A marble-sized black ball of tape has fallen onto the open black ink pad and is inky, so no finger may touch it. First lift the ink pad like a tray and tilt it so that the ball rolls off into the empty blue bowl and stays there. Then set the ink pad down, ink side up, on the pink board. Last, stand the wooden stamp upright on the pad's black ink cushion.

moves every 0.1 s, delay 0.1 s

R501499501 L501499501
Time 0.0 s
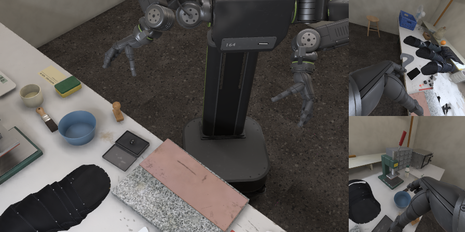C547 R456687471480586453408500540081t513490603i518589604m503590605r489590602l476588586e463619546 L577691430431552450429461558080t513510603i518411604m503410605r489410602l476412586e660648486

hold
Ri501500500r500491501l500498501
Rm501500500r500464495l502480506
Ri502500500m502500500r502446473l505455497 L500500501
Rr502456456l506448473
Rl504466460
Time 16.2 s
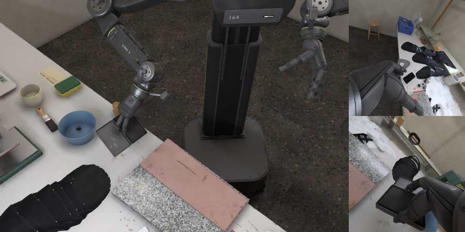C547 R462743461493600498431494428063t513503605i520575606m505581606r492536547l482535542e439678538 L577663429431552450429461558080t513510603i518411604m503410605r489410602l476412586e660620486

R559515473483498484500
R558517474484499484500e534550498
R557518474485499485500e536545495
R555518475486499486500e538542494
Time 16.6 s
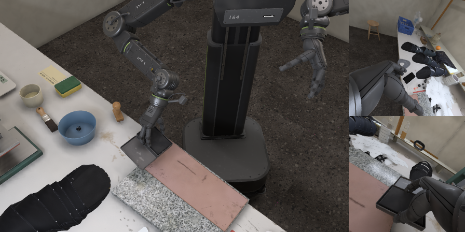C547 R483749451512597479431493428063t513503605i520575606m505581606r492536547l482535542e450697539 L577663429431552450428461558080t513510603i518411604m503410605r489410602l476412586e660620486

R553518476487499488500t502547488i498479498e540538493
R546516480491499492500e537531491
R537513484e531523488
R523508490498500498500
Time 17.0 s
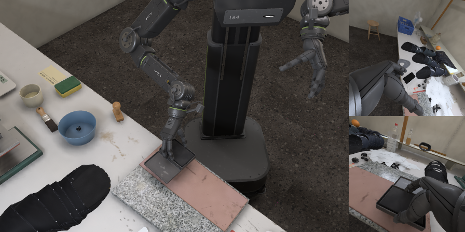C547 R502755442526590466431493428063t512503605i520575606m505581606r492536547l482535542e463711536 L577663429431552450429461558080t513510603i518411604m503410605r489410602l476412586e660620486

hold
hold
hold
hold
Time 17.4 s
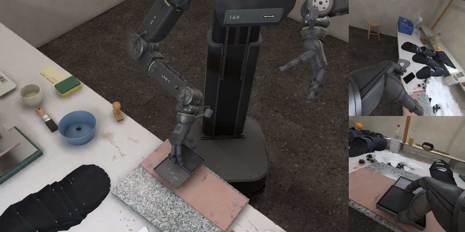C547 R508758439528589465431493428063t512503605i520575606m505581606r492536547l482535542e468714534 L577663429431552450429461558080t513510603i518411604m503410605r489410602l476412586e660620486

hold
hold
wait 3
R500505501499499499500
R500511502
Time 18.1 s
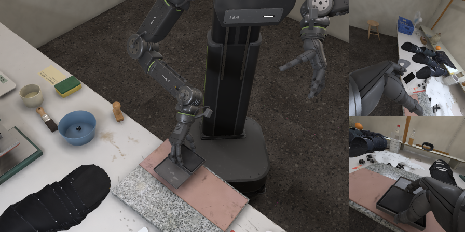C547 R508758439528589464431493428063t512503605i520575606m505581606r492536547l482535542e468714534 L577663429431552450429461558080t513510603i518411604m503410605r489410602l476412586e660620486

R500514502499499499500
R500513502
R500510501500499500500
R500508501
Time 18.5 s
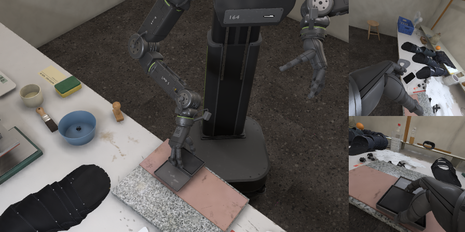C547 R508763440529589464432493427063t512503605i520575606m505581606r492536547l482535542e469715535 L577663429431552450429461558080t513510603i518411604m503410605r489410602l476412586e660620486

R500504501
hold
hold
hold
hold
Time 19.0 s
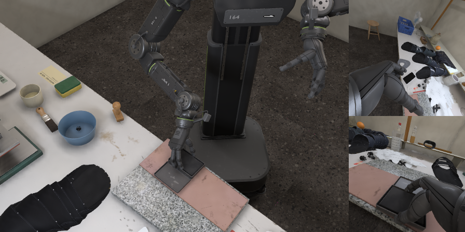C547 R508764440529589464432493427063t512503605i520575606m505581606r492536547l482535542e470715536 L577663429431552450429461558080t513510603i518411604m503410605r489410602l476412586e660620486

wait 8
Rt505547488i498479498m501469495
hold
hold
hold
hold
hold
hold
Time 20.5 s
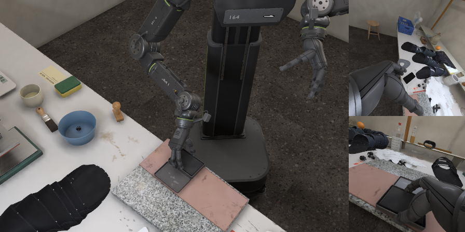C547 R508764440529589464432493427063t512503605i520575606m506581606r492536547l482535542e470715536 L577663429431552450429461558080t513510603i518411604m503410605r489410602l476412586e660620486

hold
hold
hold
hold
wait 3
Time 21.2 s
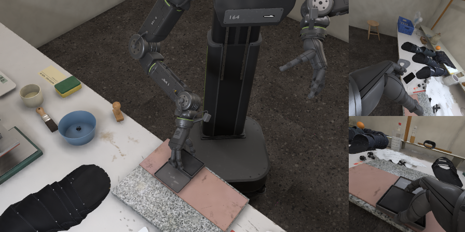C547 R508764440529589464432493427063t512503605i520575606m506581606r492536547l482535542e470715536 L577663429431552450429461558080t513510603i518411604m503410605r489410602l476412586e660620486

hold
hold
hold
hold
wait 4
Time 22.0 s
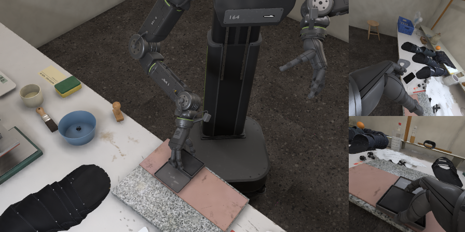C547 R508764440529589464432493427063t513503605i520575606m506581606r492536547l482535542e470715536 L577663429431552450429461558080t513510603i518411604m503410605r489410602l476412586e660620486

hold
hold
hold
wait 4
Rt505547488
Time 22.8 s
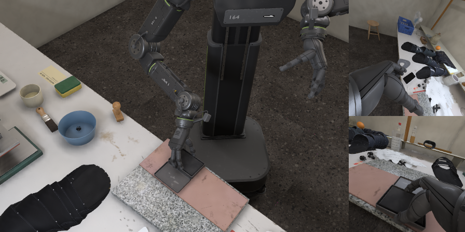C547 R508764440529589464432493427063t513503605i520575606m506581606r492536547l482535542e470715536 L577663429431552450429461558080t513510603i518411604m503410605r489410602l476412586e660620486

hold
hold
hold
hold
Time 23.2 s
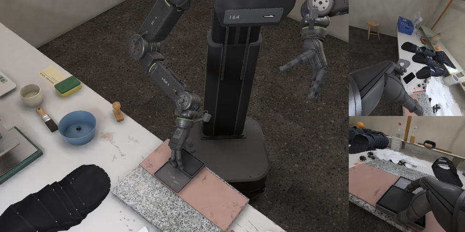C547 R508764440529589464432493427063t513503605i520575606m506581606r492536547l482535542e470715536 L577663429431552450429461558080t513510603i518411604m503410605r489410602l476412586e660620486

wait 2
R500500501t504543491i497481499m500472496
Rt501520499i498492500m500487500
Rt500499500i500501500m500500501
Rt500499500m500501500
Rt500498500i500502500m500501500
Rt500499500i500503500m500501499
Rt500497500i500505500m500503500
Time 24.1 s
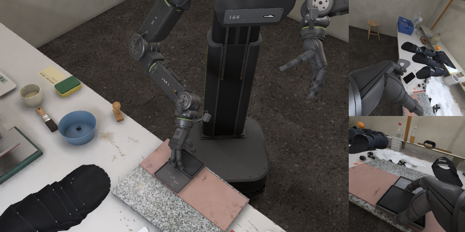C547 R508764440529589464432493427067t513500605i520576606m505584606r492536547l482535542e470715536 L577663429431552450429461558080t513510603i518411604m503410605r489410602l476412586e660620486

Rt500492499i500511499m500506500r500500503l500499503
Rt500492499i500513497m500505500r500499503
Rt500493498m500503499r500498506l500498505
Ri500503499r500499504l500499502
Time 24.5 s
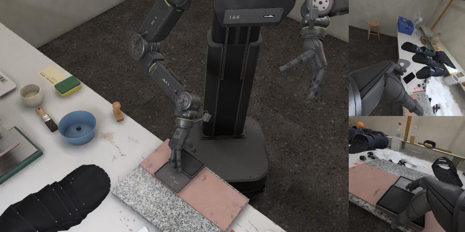C547 R508764440529589464432493427081t513493604i520586605m505589606r492535549l482534545e470715536 L577663429431552450429461558080t513510603i518411604m503410605r489410602l476412586e660620486

hold
Rr500500503l501500501
Rr500500502l501500503
hold
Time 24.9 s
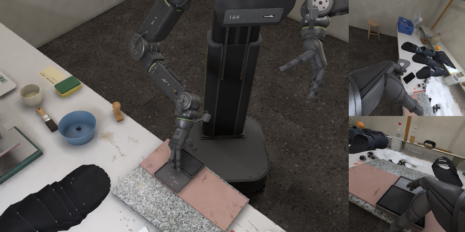C547 R508764440529589464432493427081t513490603i520589604m505590605r492534554l482533547e470715536 L577663429431552450429461558080t513510603i518411604m503410605r489410602l476412586e660620486

Rr500500501
hold
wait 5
R500498501
hold
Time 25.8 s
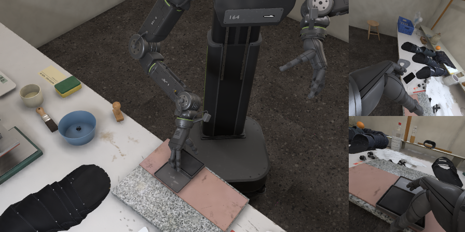C547 R508764440529589464432493427081t513490603i520589604m505590605r492534555l482533550e470715536 L577663429431552450429461558080t513510603i518411604m503410605r489410602l476412586e660620486

hold
R500492501
R498481503
R492469509499500499500e482488505
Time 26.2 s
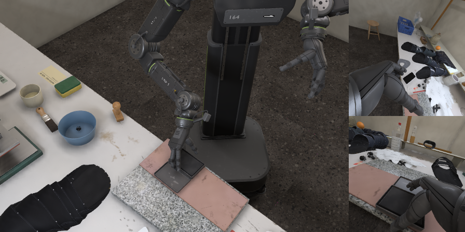C547 R507763440529589464432493427081t513490603i520589604m505590605r492534555l482533550e469715536 L577663429431552450429461558080t513510603i518411604m503410605r489410602l476412586e660620486

R485460517498501499500e472479512
R474459527497502497500e464470523
R467463536496503496500e461461534
R461471542495503494500
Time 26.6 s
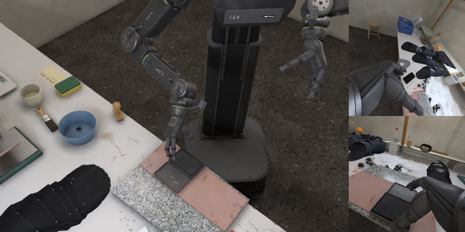C547 R502751445530588462431493428081t513490603i520589604m505590605r492534555l482533550e461709540 L577663429431552450429461558080t513510603i518411604m503410605r489410602l476412586e660620486

R459478545494504494500
R458484546494504494500
R457489547493504493500
R456493547493504493500
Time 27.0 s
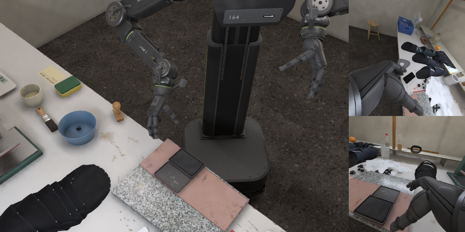C547 R488742459535583455427494432081t513490603i520589604m505590605r492534555l482533550e449691556 L577663430431552450429461558080t513510603i518411604m503410605r489410602l476412586e660620486

R455496548493505493500e524471569
R455499548494505494500e545488571
R457501547495505494500e562504568
R460502543494505495500e566513555
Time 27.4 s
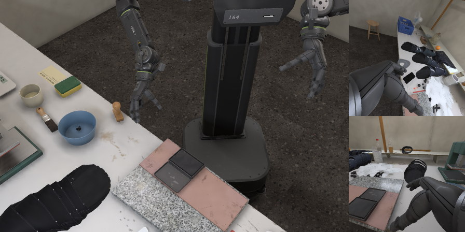C547 R473740475540575448424496436081t513490603i520589604m505590605r492534555l482533550e454680579 L577663429431552450429461558080t513510603i518411604m503410605r489410602l476412586e660620486

R466501537494505495500e556513538
R470501531494504496500e542509524
R473502528495504497500e532506516
R472503528495504497500e527506511
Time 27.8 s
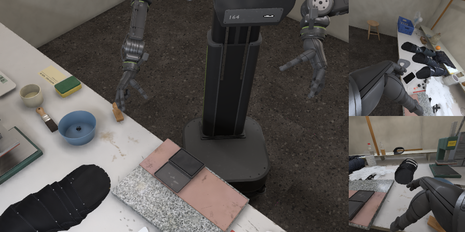C547 R460741488542569442420498440081t513490603i520589604m505590605r492534555l482533550e473683595 L577663430431552450429461558080t513510603i518411604m503410605r489410602l476412586e660620486

R472504530496503497500e530512508
R471504531496503496500e536522503
R468506535495503496500e536528498
R464508540494503495500
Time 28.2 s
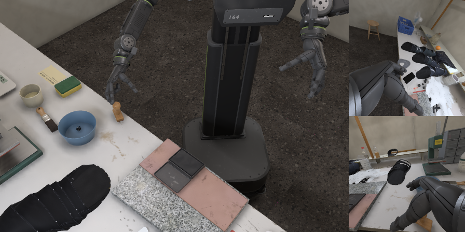C547 R449742498543565437418499443081t513490603i520589604m505590605r492534555l482533550e484687599 L577663430431552450429461558080t513510603i518411604m503410605r489410602l476412586e660620486

R464509540495503496500
R467508536496502497500
R477506525
R488503513
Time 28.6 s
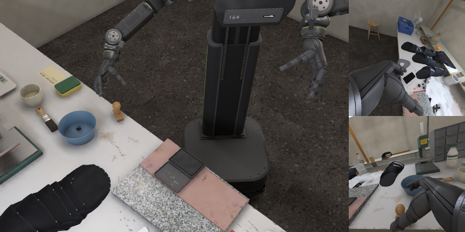C547 R437745511544558431416500446081t513490603i520589604m505590605r492534555l482533550e492695596 L577663430431552450429461558080t513510603i518411604m503410605r489410602l476412586e660620486

R496501504
R500500501
hold
hold
hold
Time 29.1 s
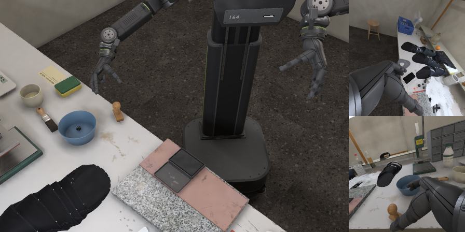C547 R433746514544558431416500446081t513490603i520589604m505590605r492534555l482533550e491696595 L577663430431552450429461558080t513510603i518411604m503410605r489410602l476412586e660620486

hold
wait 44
R507508488500498500500t499510501i500492501m500495500
R513517476500495500500t499516501i500486501m500489500
R516524470500493500500i500486501m500488500
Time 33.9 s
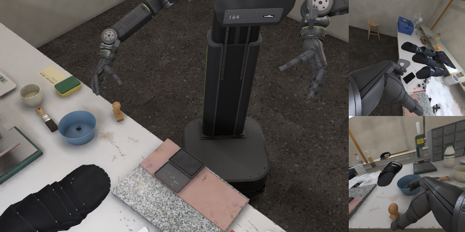C547 R435747512545557432416500445079t513495604i520585605m505587605r492534555l482533550e491697595 L577663430431552450429461558080t513510603i518411604m503410605r489410602l476412586e660620486

R515526472500494500500t500507500i500495500m500488500
R512523478500496500500t500503500i500496500m500495500
R510519485t500502500i499500500m500499500
R506511492t500501500i500498500m500498500
